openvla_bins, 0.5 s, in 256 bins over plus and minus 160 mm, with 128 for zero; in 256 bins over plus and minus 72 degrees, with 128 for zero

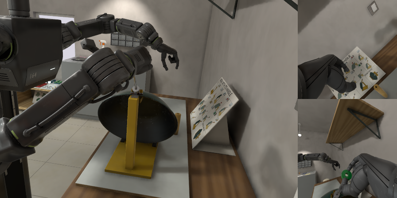R -45 -99 610, -20 10 98, 80 -56 22, 13, tips 14 21 91, 15 55 92, 5 37 56, -9 34 50, -18 34 45. L 106 -147 1029, 18 95 27, -96 10 27, 20, tips 13 -17 105, 13 -62 105, 5 -37 62, -8 -33 55, -18 -33 50. Base. Camera 538, 8 -94 -33

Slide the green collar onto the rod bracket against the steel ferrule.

128 128 128 129 128 128 0 128 128 128 128 128 128 128 128 128 128 128 128 128 128 128 128 128 128 128 128 128 64 128 128 128 128 128 128 128 128 128 128 128 128 128 128 128 128 128 128
